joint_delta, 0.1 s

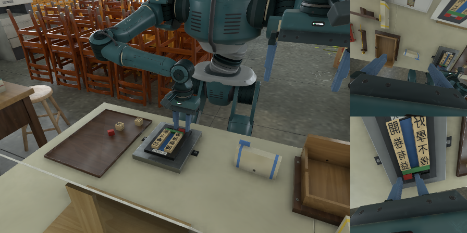R joints 72 22 -98 111 -111 84 -88, 341 -30 55, 0 -1 -100, -1 -100 1, 33. L joints 121 49 -106 89 109 -98 39, 482 282 346, 0 0 -100, 0 -100 0, 110. Torso joints 384. Base. Camera 967 240 538, -76 -36 -54, -42 91 -2

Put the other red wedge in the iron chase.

R509539518520514510545500 L500499500500500500501500
